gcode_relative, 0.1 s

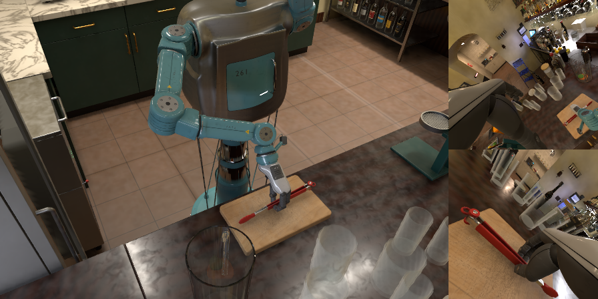R 526 -149 52, 0 -6 -100, 100 -4 1, 7, tips 14 37 124, 24 58 124, 6 59 125. L 408 -26 641, 0 0 -100, -100 0 0, 96, tips 15 12 123, 21 -106 124, 4 -106 125. Camera 1087 -629 926, -65 35 -67, 47 88 0

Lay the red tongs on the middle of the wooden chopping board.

T1 G91 G1 X-0.3 Y-0.7 Z-1.8 A0.0 B0.0 C0.0 S0.0
